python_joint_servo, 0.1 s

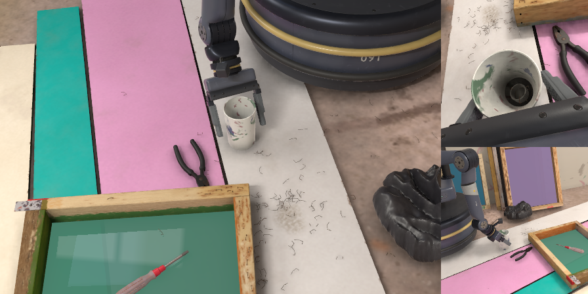R joints -43 95 76 -74 -37 -168, 300 398 66, -19 61 -77, 96 29 0, 91. Torso joints 23. Camera 269 1363 1116, 6 -65 -76, -100 0 -7
arm.servo_j([-0.749, 1.662, 1.334, -1.290, -0.641, -2.924])
arm.gripper.move(0.091)
torso.move(0.023)

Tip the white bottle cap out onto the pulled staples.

arm.gripper.move(0.084)
